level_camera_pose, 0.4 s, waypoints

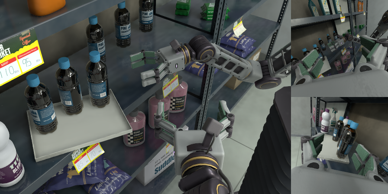R -21 555 779, -93 12 -36, -36 0 93, 92. L 97 422 447, 3 7 100, 100 -6 -2, 112. Camera 698, 0 65 76, 100 0 0
R495639445407512464464500593092 L524605362503507600600494498112

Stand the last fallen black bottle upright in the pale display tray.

done
